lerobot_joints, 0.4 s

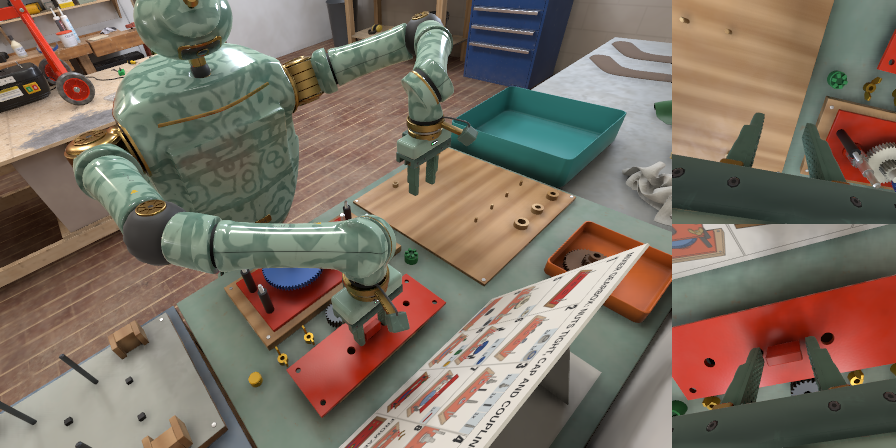R joints 104 3 -99 54 -115 100 20, 618 -27 37, 0 0 -100, 0 -100 0, 47. L joints 125 53 -106 110 -111 105 21, 488 257 132, 0 0 -100, 0 -100 0, 44. Torso joints 229. Base. Camera 878 -236 585, -63 41 -66, 63 77 -12
{"right_j1.pos": 103.7, "right_j2.pos": 3.2, "right_j3.pos": -99.1, "right_j4.pos": 54.2, "right_j5.pos": -114.7, "right_j6.pos": 99.8, "right_j7.pos": 20.0, "right_grip.pos": 43, "left_j1.pos": 124.9, "left_j2.pos": 53.4, "left_j3.pos": -106.2, "left_j4.pos": 110.1, "left_j5.pos": -110.7, "left_j6.pos": 105.5, "left_j7.pos": 21.0, "left_grip.pos": 40, "t1.pos": 228.5, "forward.pos": 0.0, "left.pos": 0.0, "turn_left.pos": 0.0}

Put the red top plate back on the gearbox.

{"right_j1.pos": 103.8, "right_j2.pos": 3.3, "right_j3.pos": -99.1, "right_j4.pos": 54.4, "right_j5.pos": -114.8, "right_j6.pos": 99.6, "right_j7.pos": 20.3, "right_grip.pos": 24, "left_j1.pos": 124.9, "left_j2.pos": 53.4, "left_j3.pos": -106.2, "left_j4.pos": 110.1, "left_j5.pos": -110.7, "left_j6.pos": 105.5, "left_j7.pos": 21.0, "left_grip.pos": 40, "t1.pos": 228.5, "forward.pos": 0.1, "left.pos": -0.2, "turn_left.pos": 0.0}
